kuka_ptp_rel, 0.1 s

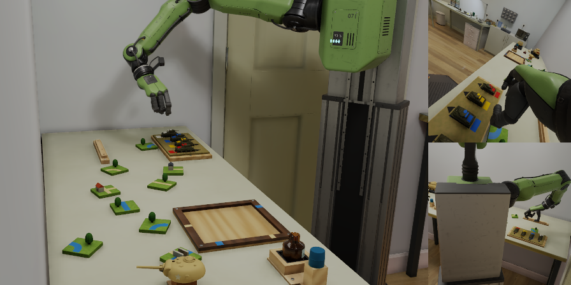R joints -55 109 72 64 66, 372 -464 110, -12 20 -97, 49 86 12, 25, tips 16 19 106, 16 74 107, 6 44 74, -10 40 66. Torso joints 695. Base. Camera 1557 558 463, -79 -55 -27, -58 81 3

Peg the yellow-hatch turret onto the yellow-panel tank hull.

END
